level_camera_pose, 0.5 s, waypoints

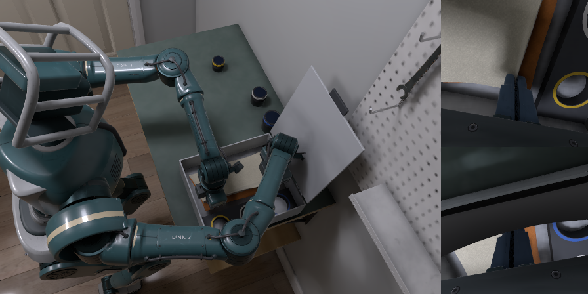R 234 1082 489, -1 100 0, 36 0 -93, 2. L 50 1083 415, 0 100 1, 36 1 -93, 2. Base. Camera 1119, 7 87 48, 100 -7 0
R558771372499600500536500407002 L512771354500600501536501407002 B500500500

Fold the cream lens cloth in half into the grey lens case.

R559771372500600500536500407022 L513771353500600501536501407023
